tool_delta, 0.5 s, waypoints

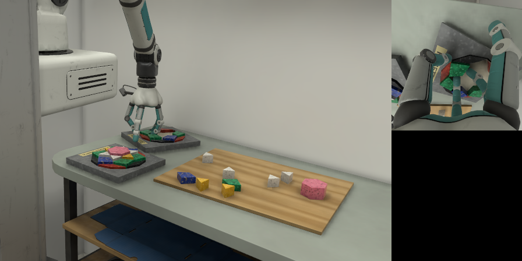R -143 380 1299, 0 100 0, 99 0 11, 44, tips 0 -30 146, 89 -29 145, 17 24 147, -17 24 146, -91 -30 145. Base. Camera 416, 2 27 96, 100 -7 0

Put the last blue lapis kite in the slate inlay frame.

R465510454500501479503t500499500i520493486m501501500r499501500l482495488 B500500500
